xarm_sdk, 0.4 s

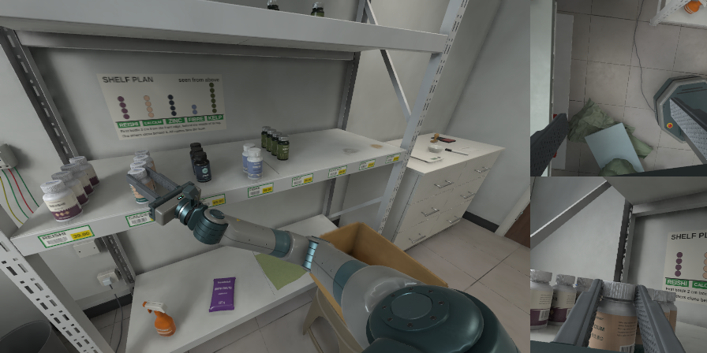R 723 -102 854, 87 37 33, 39 -92 0, 42. L 503 551 1104, 0 0 -100, 0 -100 0, 128. Base. Head -40 28. Camera 124 -58 1107, 68 -57 -46, -64 -77 0
right.set_servo_cartesian([722.7, -101.5, 853.9, 0.4, -70.5, -157.5])
right.set_gripper_position(276)
left.set_servo_cartesian([503.4, 551.2, 1104.3, 179.9, 0.1, 0.0])
left.set_gripper_position(850)
base.move(0.0, 0.0, 0.0)
head.move(-40.1, 27.5)

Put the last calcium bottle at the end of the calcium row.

right.set_servo_cartesian([724.1, -100.2, 854.6, 0.5, -70.6, -159.4])
right.set_gripper_position(362)
left.set_servo_cartesian([503.5, 551.2, 1104.2, 180.0, 0.0, 0.0])
base.move(-0.1, -0.1, 0.0)
